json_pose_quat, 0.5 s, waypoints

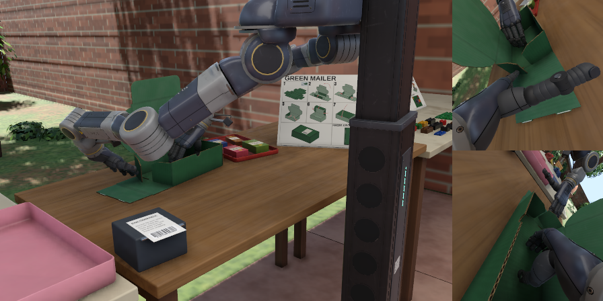R 533 -50 797, 18 0 -98, 15 99 2, 55, tips 12 13 123, 20 85 125, 4 81 125, -12 82 122, -27 84 109. L 579 233 796, -1 7 -100, -17 98 7, 96, tips 123 -4 33, 26 -146 93, 5 -153 102, -17 -142 101, -38 -122 87. Base. Camera -386 1028 1255, 55 -79 -28, -82 -57 -3
{"right": {"position": [0.533, -0.050, 0.797], "rotation": [0.091, 0.075, 0.993, 0.004], "gripper": 0.055, "thumb": [0.012, 0.013, 0.123], "index": [0.020, 0.085, 0.125], "middle": [0.004, 0.081, 0.125], "ring": [-0.012, 0.082, 0.122], "little": [-0.027, 0.084, 0.109]}, "left": {"position": [0.579, 0.233, 0.796], "rotation": [0.002, 0.085, -0.996, -0.036], "gripper": 0.096, "thumb": [0.123, -0.004, 0.033], "index": [0.026, -0.146, 0.093], "middle": [0.005, -0.153, 0.102], "ring": [-0.017, -0.142, 0.101], "little": [-0.038, -0.122, 0.087]}, "base": [0.000, 0.000, 0.000]}

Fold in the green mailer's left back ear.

{"right": {"position": [0.531, -0.053, 0.779], "rotation": [0.086, 0.070, 0.994, 0.005], "gripper": 0.054, "thumb": [0.015, 0.013, 0.124], "index": [0.021, 0.084, 0.125]}, "left": {"position": [0.535, 0.154, 0.806], "rotation": [0.027, 0.267, -0.960, -0.085], "thumb": [0.122, -0.004, 0.033], "index": [0.027, -0.143, 0.098], "middle": [0.005, -0.154, 0.101], "ring": [-0.017, -0.142, 0.100], "little": [-0.038, -0.121, 0.087]}}
